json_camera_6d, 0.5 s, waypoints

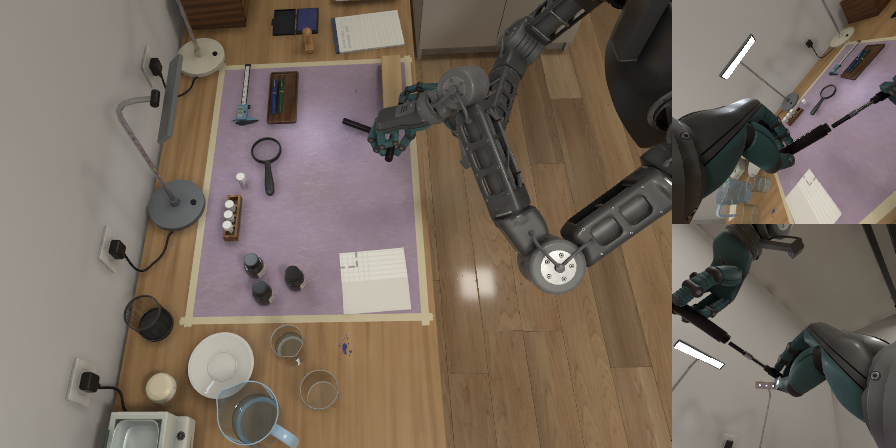R 158 -280 1255, -97 -16 17, -4 -61 -79, 7, tips 15 33 124, 24 55 126, 6 55 126, -10 41 59. L 112 -156 1146, -8 61 79, 98 21 -7, 13, tips 15 -32 124, 24 -59 126, 6 -59 125, -10 -43 56. Base. Camera 1243, -7 -47 -88
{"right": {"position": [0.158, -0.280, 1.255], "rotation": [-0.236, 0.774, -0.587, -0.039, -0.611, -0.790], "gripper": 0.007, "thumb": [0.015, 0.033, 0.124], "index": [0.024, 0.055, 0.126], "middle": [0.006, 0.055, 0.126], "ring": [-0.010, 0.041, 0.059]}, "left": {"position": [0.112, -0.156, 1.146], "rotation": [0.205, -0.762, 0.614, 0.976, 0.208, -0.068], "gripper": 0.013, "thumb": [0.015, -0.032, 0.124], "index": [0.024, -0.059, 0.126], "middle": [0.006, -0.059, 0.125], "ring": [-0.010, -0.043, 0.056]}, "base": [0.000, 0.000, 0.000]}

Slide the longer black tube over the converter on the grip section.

{"right": {"position": [0.158, -0.280, 1.254], "rotation": [-0.236, 0.774, -0.587, -0.039, -0.612, -0.790], "gripper": 0.000, "thumb": [0.015, 0.040, 0.123], "index": [0.023, 0.052, 0.124], "middle": [0.006, 0.052, 0.124], "ring": [-0.010, 0.041, 0.060]}, "left": {"position": [0.115, -0.154, 1.149], "rotation": [0.194, -0.776, 0.600, 0.978, 0.197, -0.061], "gripper": 0.000, "thumb": [0.016, -0.047, 0.120], "index": [0.022, -0.050, 0.123], "middle": [0.006, -0.053, 0.122], "ring": [-0.010, -0.043, 0.056]}, "base": [0.000, 0.000, 0.000]}
